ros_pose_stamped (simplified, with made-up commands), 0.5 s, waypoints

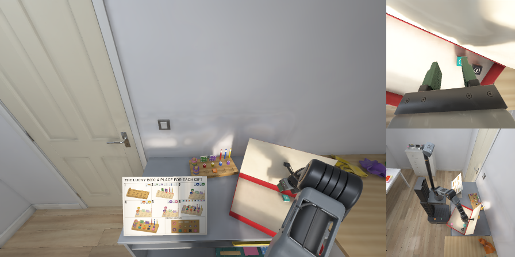R 491 -366 114, 34 -3 -94, 11 -99 7, 44. Base. Camera 30 167 808, 85 1 -53, 1 -100 0
pose: {position: {x: 0.4910, y: -0.3662, z: 0.1142}, orientation: {x: 0.983, y: 0.059, z: 0.173, w: 0.027}}
gripper: {position: 0.0436}
base: {forward: 0.0000, left: 0.0000, turn_left: 0.000}

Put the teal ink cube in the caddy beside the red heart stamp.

pose: {position: {x: 0.4805, y: -0.4030, z: 0.0733}, orientation: {x: 0.983, y: -0.048, z: 0.178, w: 0.012}}
base: {forward: 0.0001, left: 0.0000, turn_left: 0.000}
